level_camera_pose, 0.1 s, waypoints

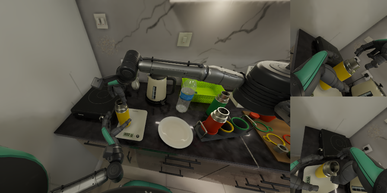R -126 313 334, 0 100 1, -71 0 71, 68, tips 15 5 124, 24 88 125, 6 88 125, -10 40 66, -22 39 60. L -135 403 291, 34 0 94, 94 0 -34, 96, tips 15 12 123, 22 -105 124, 4 -106 125, -13 -107 121, -28 -105 102. Base. Head 10 40. Camera 553, 0 67 74, 100 1 0
R468578333500600501429500571068t500500500i500500500m500500500r500500500l500500500 L466601323534500594594500466096t500500500i500500500m500500500r500500500l500500500 B500500500 E500500

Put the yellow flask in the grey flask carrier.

R468581333500600500430500571059t500505500i500495500m500495500r500501498l501500500 Lt500501500i500499500r500501500 B500501500 E500497
